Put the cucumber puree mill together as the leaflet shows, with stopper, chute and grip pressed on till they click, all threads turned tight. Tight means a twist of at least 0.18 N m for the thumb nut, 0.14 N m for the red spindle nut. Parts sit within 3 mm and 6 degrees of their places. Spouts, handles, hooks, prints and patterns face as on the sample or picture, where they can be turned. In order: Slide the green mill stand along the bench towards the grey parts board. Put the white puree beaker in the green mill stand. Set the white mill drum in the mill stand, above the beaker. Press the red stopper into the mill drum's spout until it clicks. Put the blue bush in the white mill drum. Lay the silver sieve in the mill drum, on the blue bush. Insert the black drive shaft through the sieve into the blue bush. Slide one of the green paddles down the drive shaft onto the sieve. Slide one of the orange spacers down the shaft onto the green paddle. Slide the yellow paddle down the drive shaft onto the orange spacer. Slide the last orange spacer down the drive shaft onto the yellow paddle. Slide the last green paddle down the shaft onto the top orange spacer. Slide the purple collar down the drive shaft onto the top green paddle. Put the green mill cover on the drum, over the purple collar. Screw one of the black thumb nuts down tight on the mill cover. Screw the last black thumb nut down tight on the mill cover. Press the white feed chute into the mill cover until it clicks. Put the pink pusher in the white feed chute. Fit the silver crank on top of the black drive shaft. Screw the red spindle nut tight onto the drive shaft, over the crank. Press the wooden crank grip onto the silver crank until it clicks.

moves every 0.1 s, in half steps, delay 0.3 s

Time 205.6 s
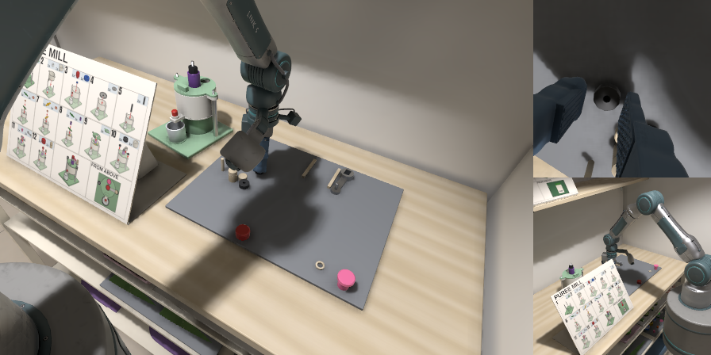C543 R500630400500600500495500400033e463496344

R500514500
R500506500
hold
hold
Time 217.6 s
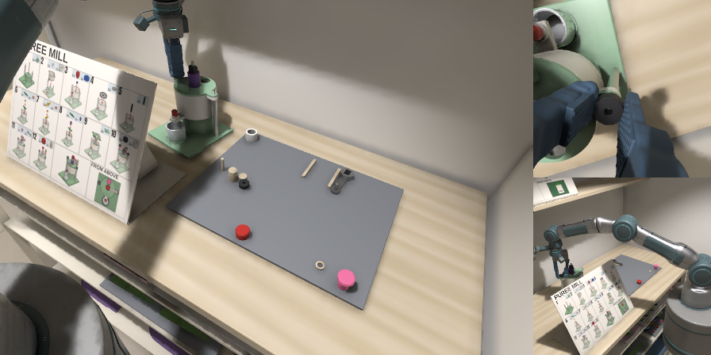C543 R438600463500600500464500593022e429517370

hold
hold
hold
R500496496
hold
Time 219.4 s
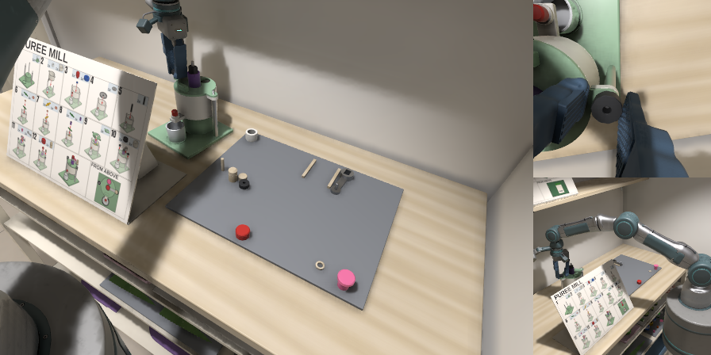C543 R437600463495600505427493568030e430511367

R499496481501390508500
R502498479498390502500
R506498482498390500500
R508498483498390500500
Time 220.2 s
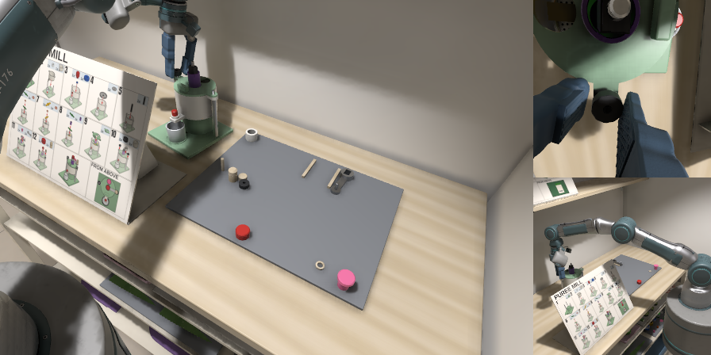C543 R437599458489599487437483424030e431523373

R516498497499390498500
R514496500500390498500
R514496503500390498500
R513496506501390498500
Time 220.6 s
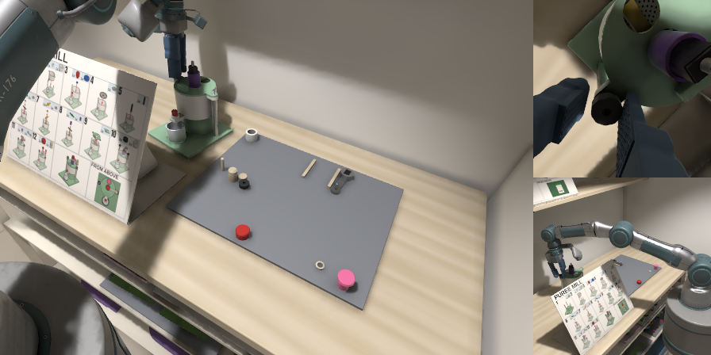C543 R441600457501598483512483402030e429525374

R507498508501388498500
R502500510501400498500
R501498504502440499500
R498498501502480499483
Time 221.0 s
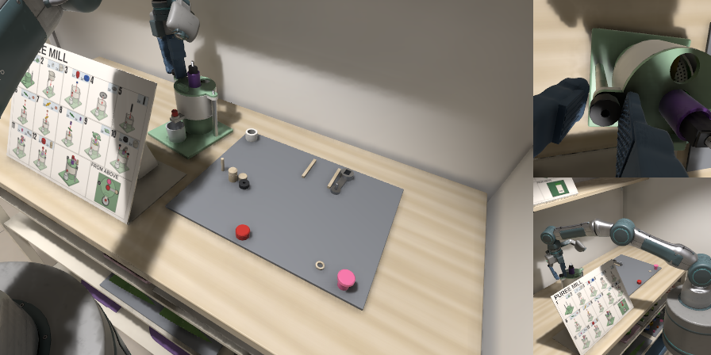C543 R443600459514598489580483442030e426518371

hold
hold
hold
hold
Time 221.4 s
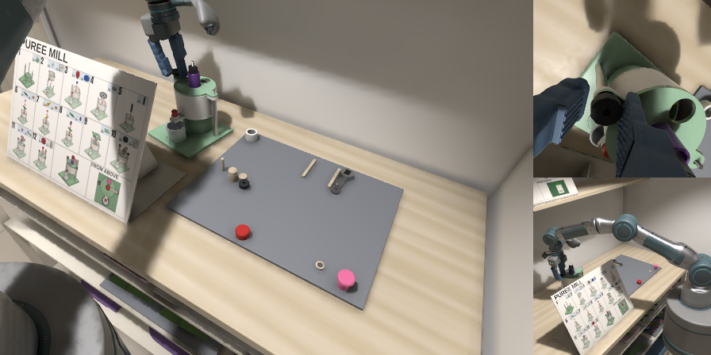C543 R444600460517598495595482476030e425515370

hold
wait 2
R497498493501548502500
R494498487501594502500
R490498487500614500500
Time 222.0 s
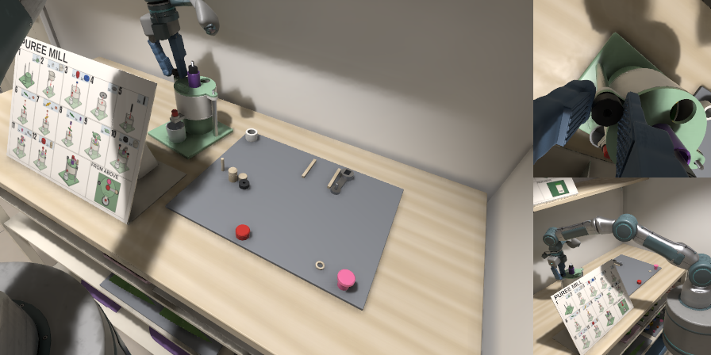C543 R443600460517598495595482475025e425515370

R488498489500618500500
R488498493500618500500
R486498496502618501500
R486498499502618500500
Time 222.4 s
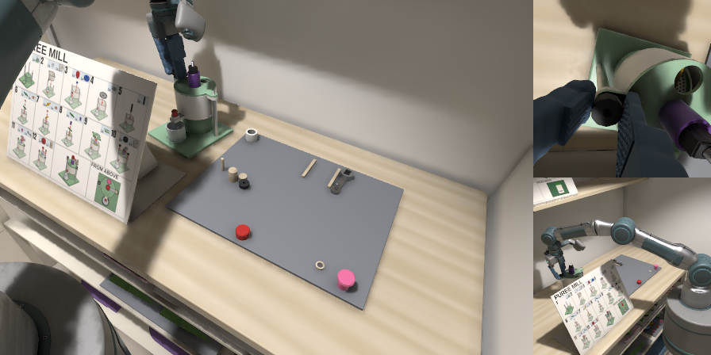C543 R442600458511598486562482423025e427523373

R486498502500616502500
R487498505500616502500
R488498508501618502500
R491498512501618502500
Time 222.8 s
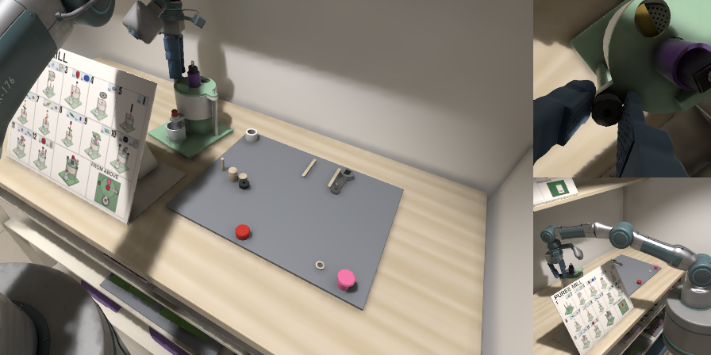C543 R439600457498598483483483403025e430526374

R494498513502616501500
R497498514502616501500
R500498515504616501500
R505498514504618502500
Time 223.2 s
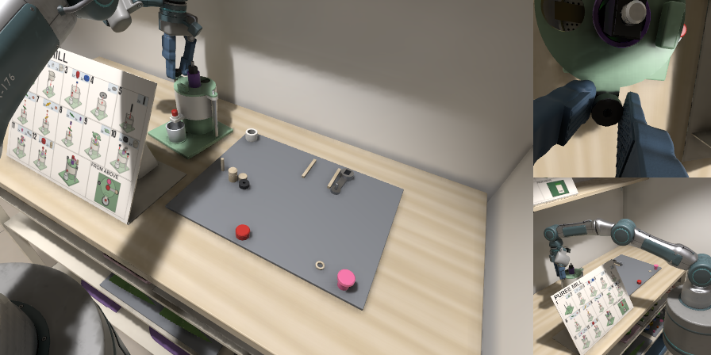C543 R437600459486599490416483449025e432520371

R508498513502618502500
R510498511501616502500
R512498509503616501500
R515498507503618500500
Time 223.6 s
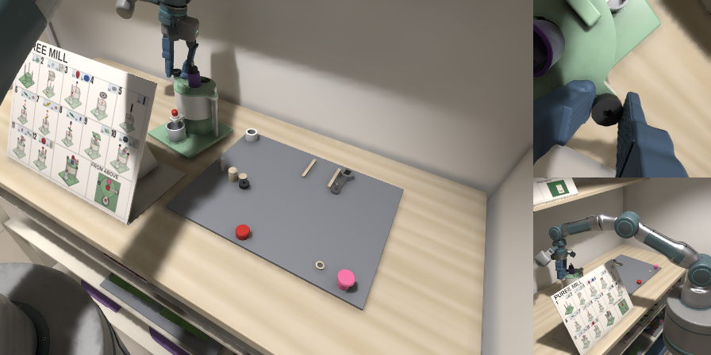C543 R436600462484599505406483530025e432511367

R515498506503610502500
R511498500504570501500
R506498499
hold
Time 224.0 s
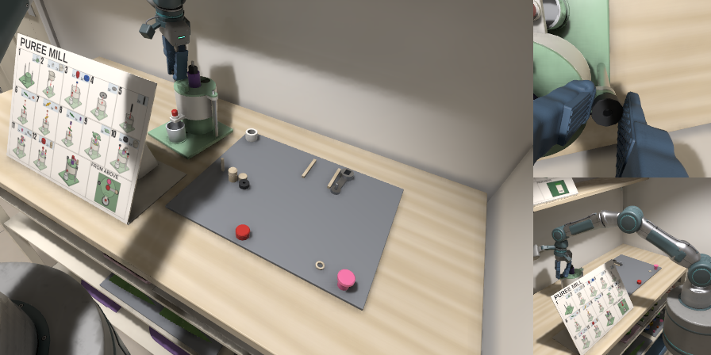C543 R438600464494599515459484590025e430506364

hold
R500496496500500500500
hold
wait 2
R500496496
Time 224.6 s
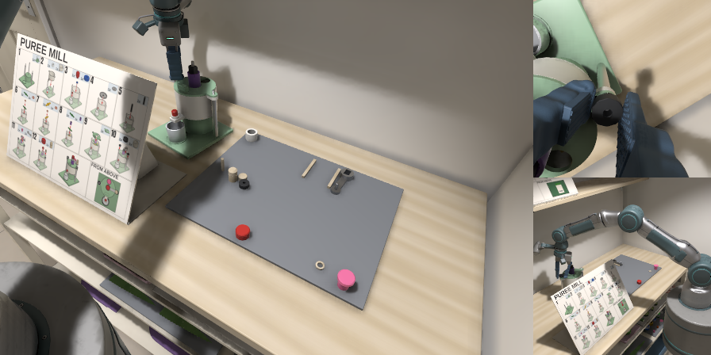C543 R439600464497599516478484596025e429505364

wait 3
R500496496500500500510
R500496496500500500505
hold
hold
R498496496502490500500
R494494496504450502500
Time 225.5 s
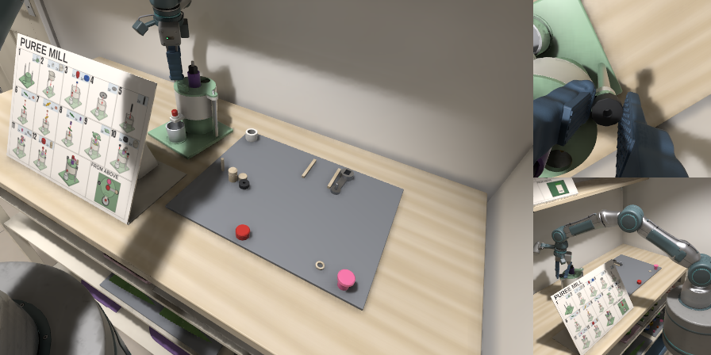C543 R439600464497599515478484596030e429505364

R490494495502408502500
R492496492500390500500
R490498487500386500500
R493496482500384500500
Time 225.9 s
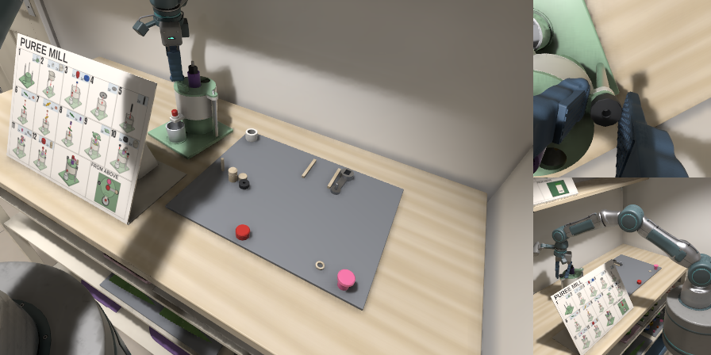C543 R438600464492598516455483588030e431506364

R497496481500384500500
R498498480498386501500
R501498481498386501500
R504498480498386500500
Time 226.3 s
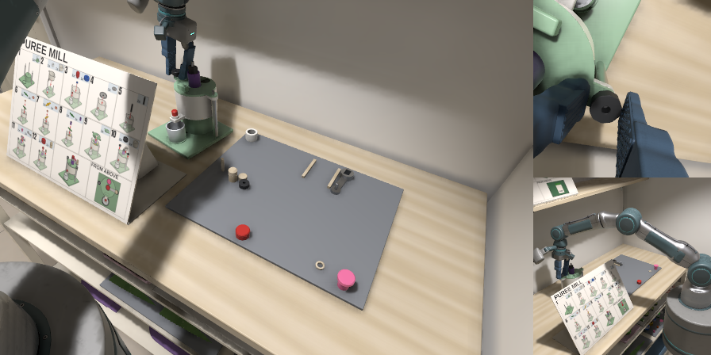C543 R436599462484599505405483525030e432512368

R509498481500386500500
R512498483500386500500
R514496485498386499500
R515498490499386499500
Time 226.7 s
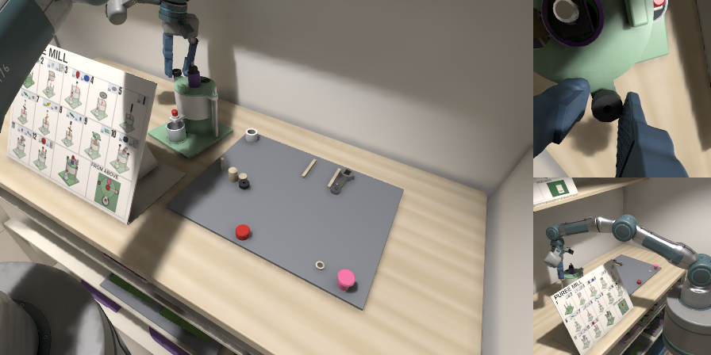C543 R436599459486598491418483445030e432521372

R514498493499392498500
R513498495499420498500
R509498496500448498500
R508498497500460498500
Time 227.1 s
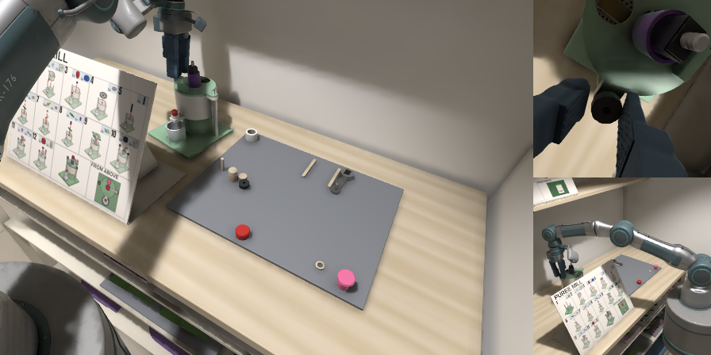C543 R439599457497598483487482402030e430525374

R504496496502462500500
R504496496502464500500
R507496497500456498500
R508498502500428498500
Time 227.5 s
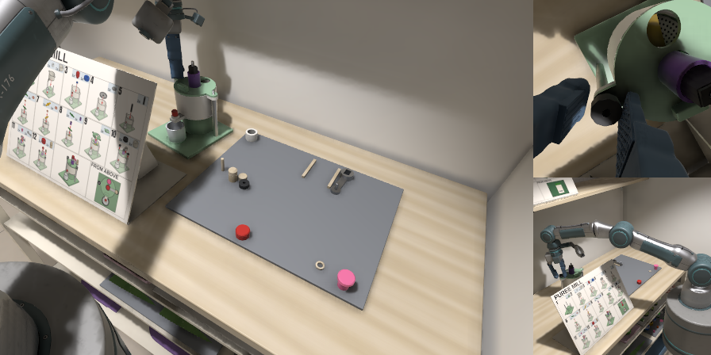C543 R441600457505598483527482405030e428524374

R509498505500402500500
R509498509500388500500
R505498509501396498500
R501498504502436499500
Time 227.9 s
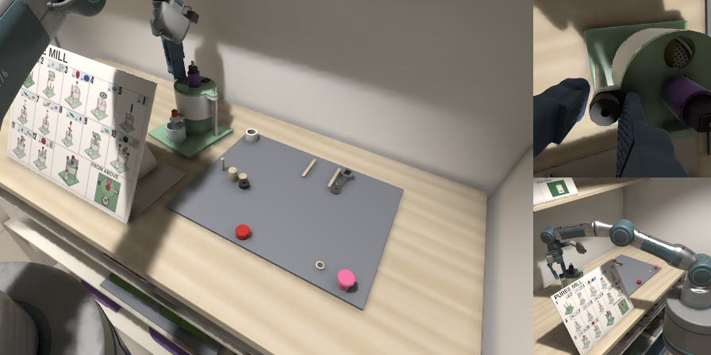C543 R442600458511598487565483426030e427520372

R500496500
hold
hold
hold
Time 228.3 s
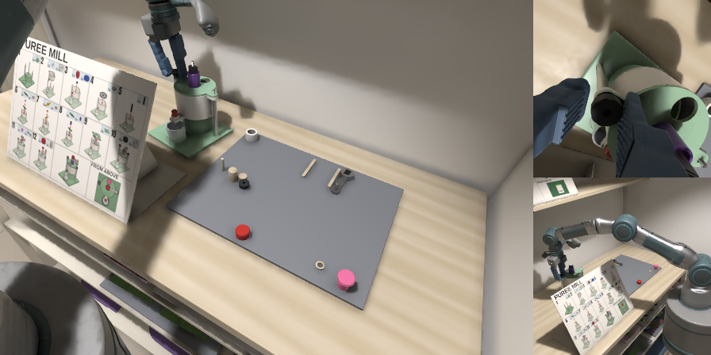C543 R443600460516599495596483476030e426515370

R498498496500500500484
hold
hold
hold
hold
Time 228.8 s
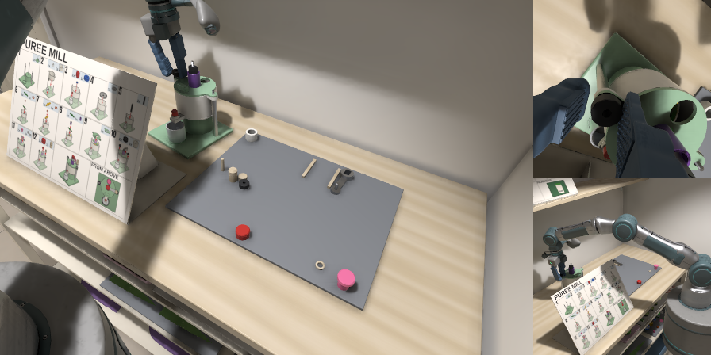C543 R443600460517598495595483476030e425515370

hold
hold
hold
R498496490499548498500
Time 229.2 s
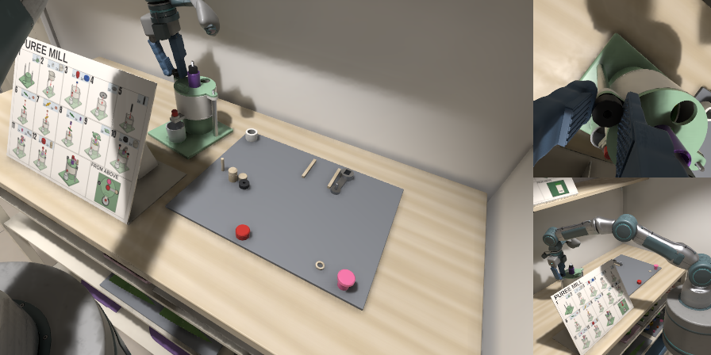C543 R443600460516599495595483475024e426515370

R496498484500594500500
R492498486500614500500
R489498488500616500500
R487498491498616499500
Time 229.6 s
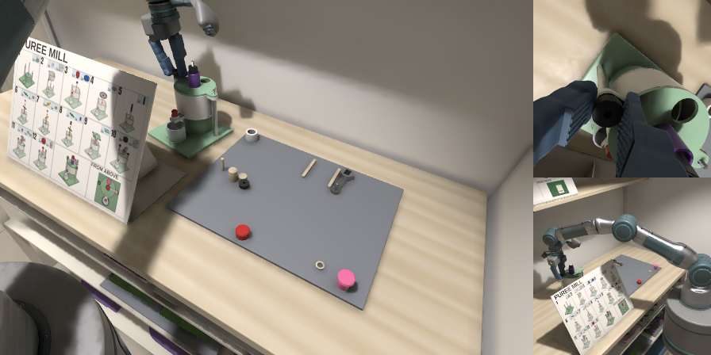C543 R443600460515599492587483454023e426518371

R485498493498616499500
R484498497500616500500
R486498500500614500500
R486498503500614502500
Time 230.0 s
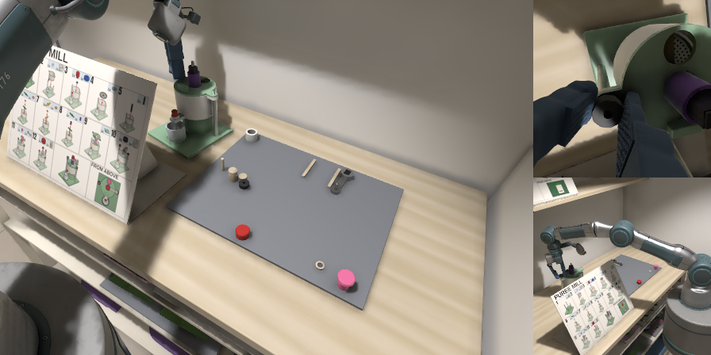C543 R441600458504599483524483404023e429526374

R488498508501616502500
R490498510501616502500
R491498513500616503500
R494498515501616503500
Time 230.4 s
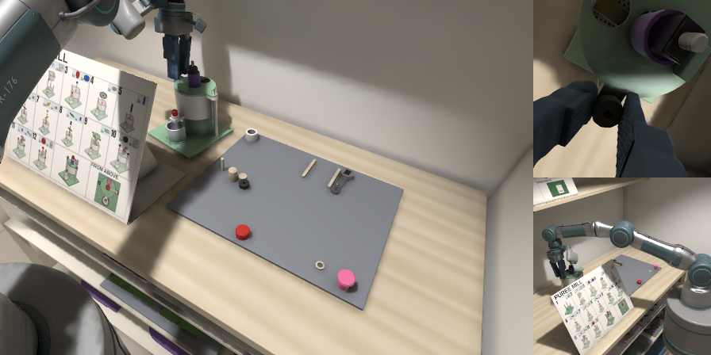C543 R438600458491599486444483419023e432524373

R497498516501616502500
R503498516502616502500
R506498515502614502500
R509498514503614501500
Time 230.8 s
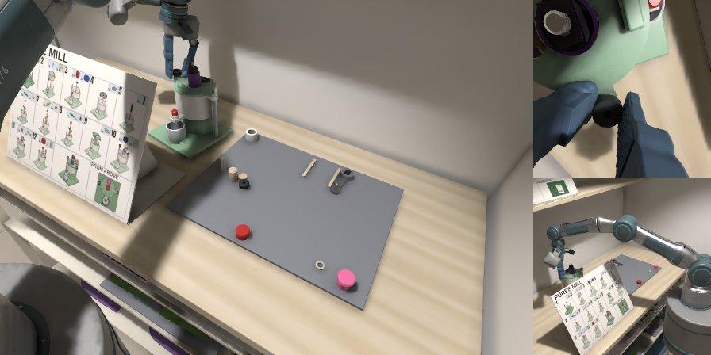C543 R436600460483599497402483489023e433515369

R513498513503616501500
R515498510503616500500
R516498508503608499500
R512498503504568500500
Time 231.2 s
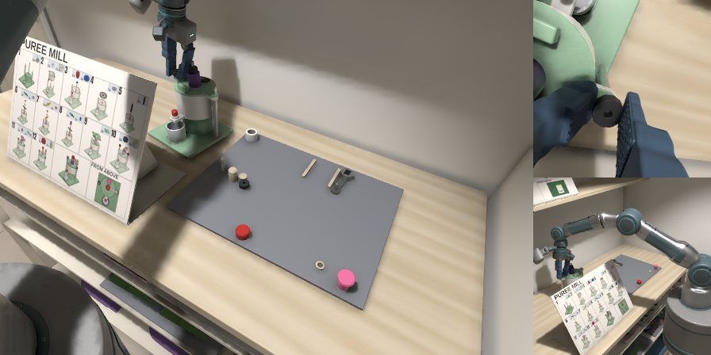C543 R437600463487599510426484566023e431508365

R508498501504526501500
hold
hold
R500496496500500500500
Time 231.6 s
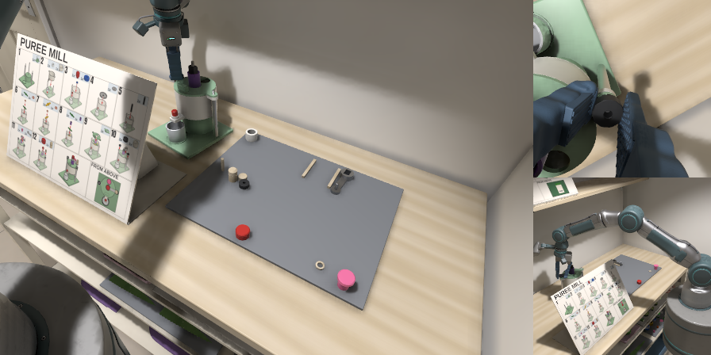C543 R438600464496599516478484596023e430505364

hold
hold
hold
R502496496502500500510
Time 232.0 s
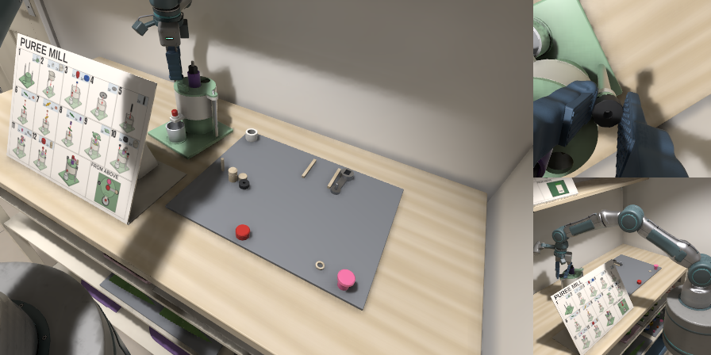C543 R439600464496599515479484596023e429505364

R502496496502500500507
hold
hold
R500500496500496500500
R498498498502462500500
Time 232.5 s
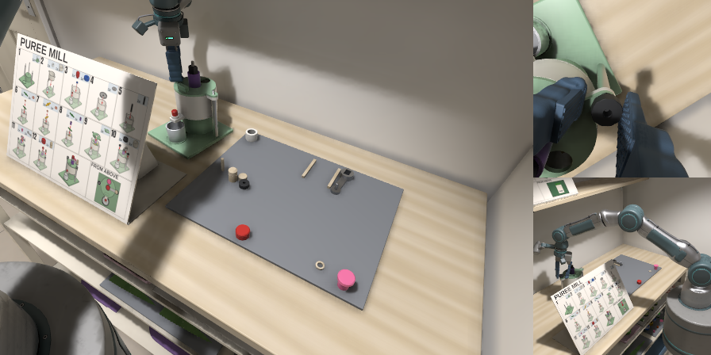C543 R439600464496599516479484596033e429505363

R494496498502418500500
R491494494500392500500
R490496488500384500500
R491496485500384500500
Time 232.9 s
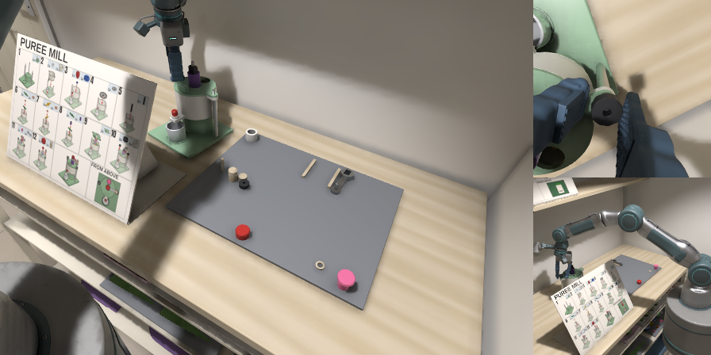C543 R438600464492599515452483586030e431506364

R494496480500386500500
R499498479500386500500
R501498480498386501500
R503498481498386500500
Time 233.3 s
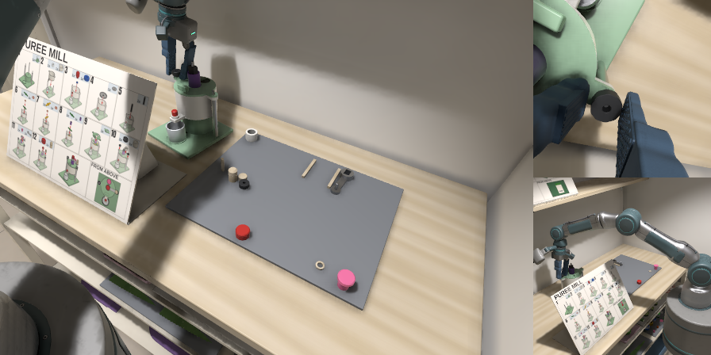C543 R436600462484599504404483521030e432512367

R507498482498386500500
R511498482500386500500
R515498485500386500500
R519498487498384499500
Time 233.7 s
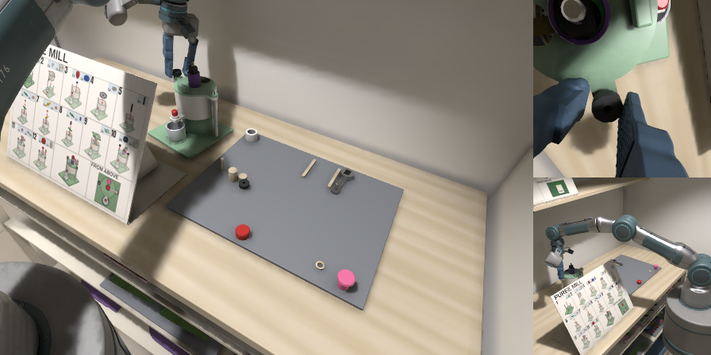C543 R436600459486599490421483442030e432520372

R518498491499384498500
R518498496501386497500
R516498498501386498500
R516498502500386498500
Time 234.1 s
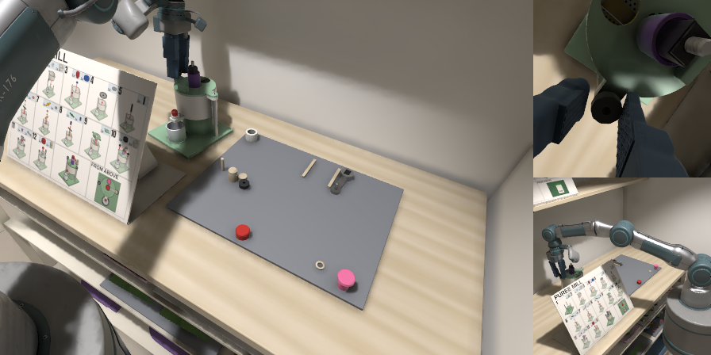C543 R440600457497598483492482402030e430525374

R513496505500386498500
R509498508501386498500
R503498510501388498500
R501500507500424497500
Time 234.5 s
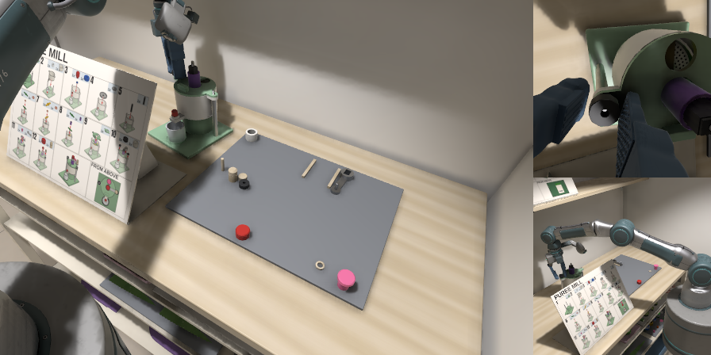C543 R443600458511599487568483429030e427520372

R501496502501470497483
hold
hold
hold
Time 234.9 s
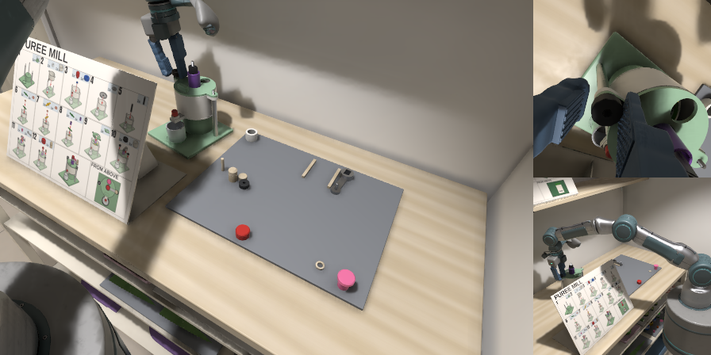C543 R443600460517598495595482476030e425516370

hold
hold
hold
hold
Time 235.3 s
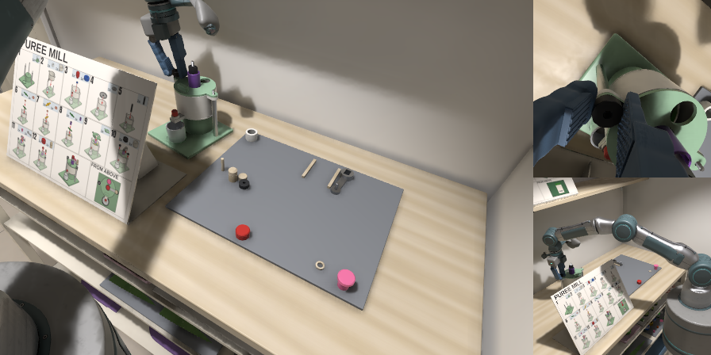C543 R443600461517598495595482475023e425515370

R498498490500546500500
R495498485500594500500
R493498483500614500500
R491498487500614500500
R488498489500614500500
R485498494500616500500
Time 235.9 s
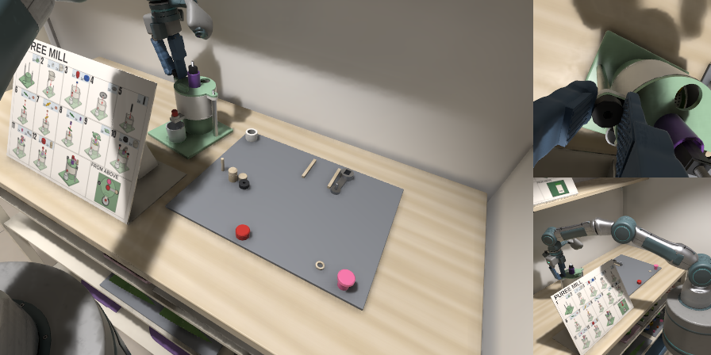C543 R443600459513598489576483437023e427521372

R484498497500616502500
R486498500500616502500
R487498505500614502500
R488498508501614502500
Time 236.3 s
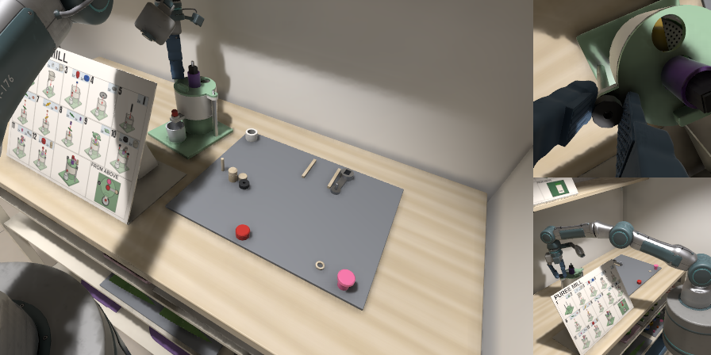C543 R440600457501598483503483402023e430527374

R488498511501616502500
R491498513502616501500
R496498516502616501500
R499498516502616501500
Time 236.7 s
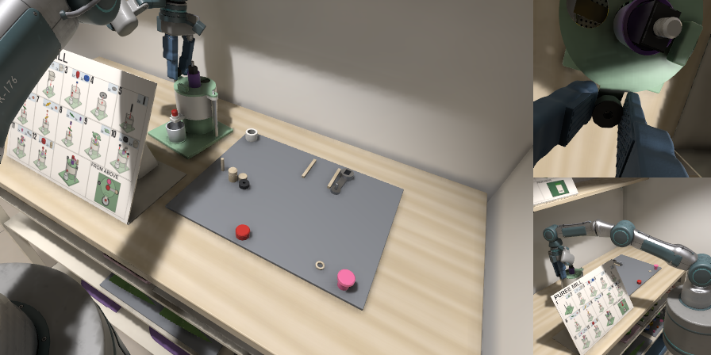C543 R438600458488598488428483432023e432522372

R503498516502614500500
R506498517502614502500
R510498516503616501500
R513498513504616500500
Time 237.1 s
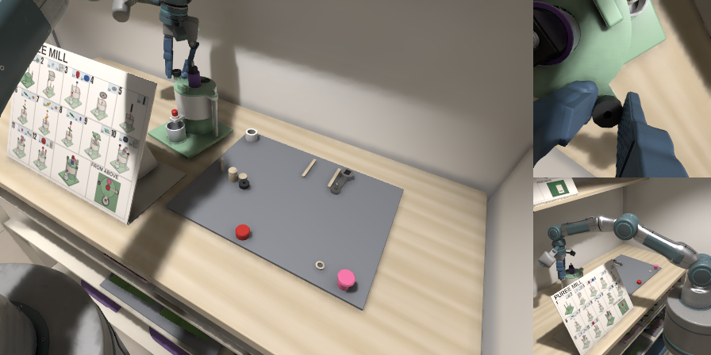C543 R436600461483599501402483510023e433513368

R515498510503614500500
R517498507503606499500
R514498503504568500500
R510498502504526499500
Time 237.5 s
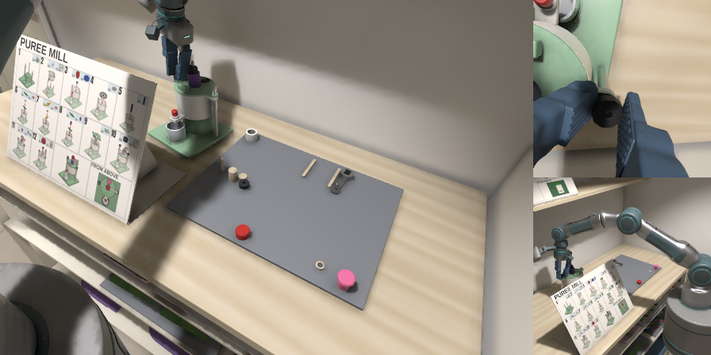C543 R437600463490599513442484580023e431507365

hold
hold
R500496496500500500500
hold
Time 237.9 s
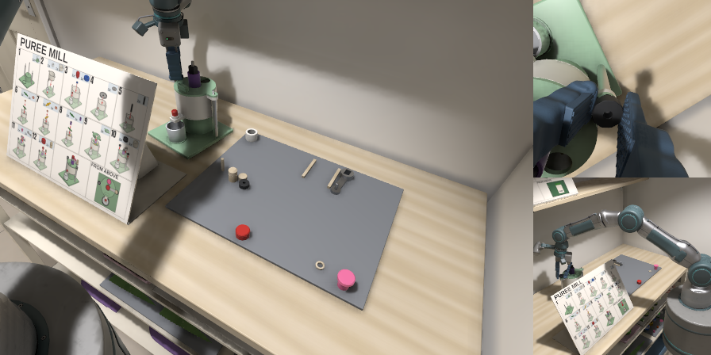C543 R438600464496599516479484596023e430505364

hold
hold
R500496496
hold
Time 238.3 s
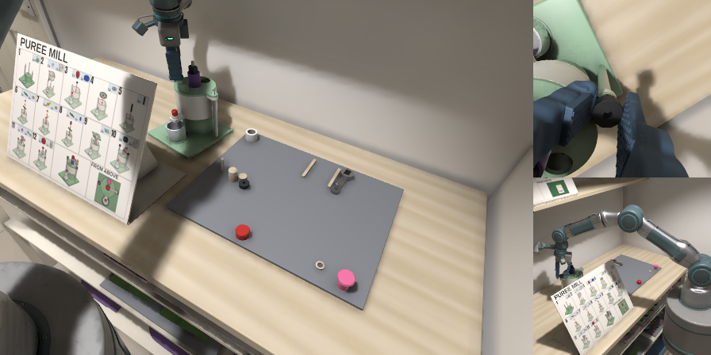C543 R438600464496599515479484597023e429505364

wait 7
R500496496500500500510
R500496496500500500507
hold
hold
R498498496504480500500
R496496498504436500500
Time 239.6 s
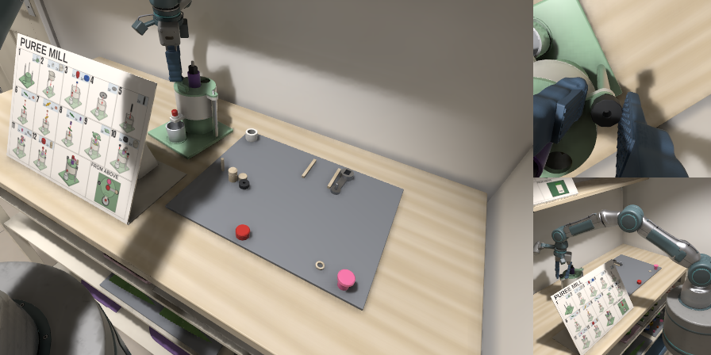C543 R438600464496599515479484597033e429505364

R494494497502402500500
R491496494500390500500
R491496487500386500500
R494496482500384500500
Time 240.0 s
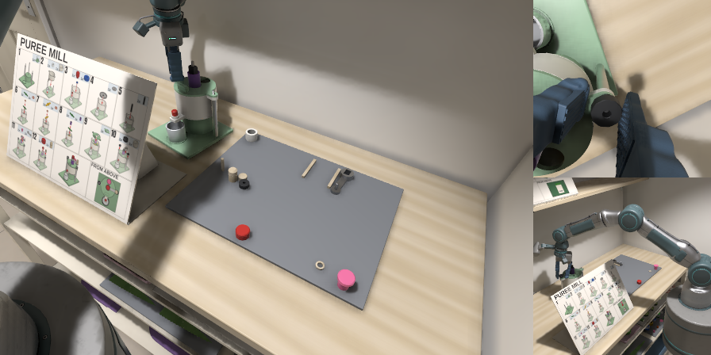C543 R438600464492599515451483586030e431507364

R498496481500386500500
R499498480498386501500
R501498481498386501500
R505498480498386500500
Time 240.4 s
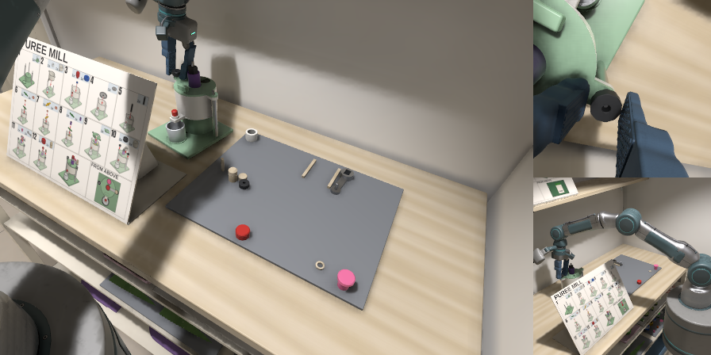C543 R436599462484599504404483520030e433513368

R509498481500386500500
R513498484500386500500
R516498487498386499500
R517498489499386499500
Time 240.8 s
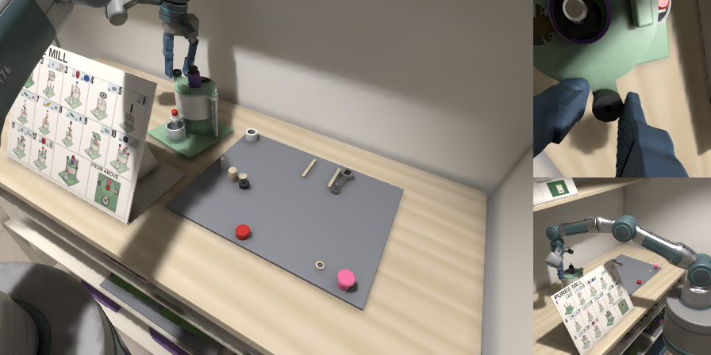C543 R437600459486598490421483441030e432521372

R517498494501386497500
R518498498501386497500
R516498500500386498500
R514498503500386498500
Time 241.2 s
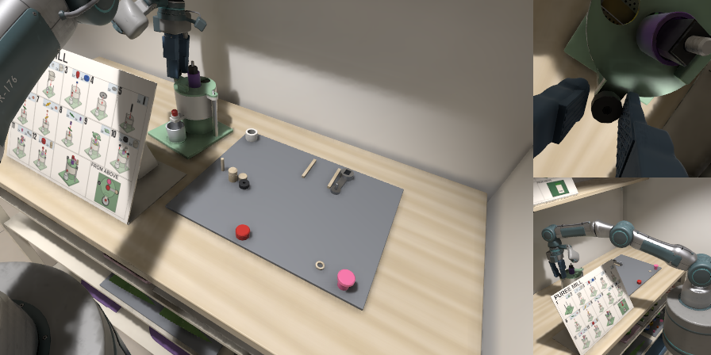C543 R440600457497598483491482402030e430525374

R511496505501384498500
R507498508501384498500
R503500508501404498500
R501498504502448499500
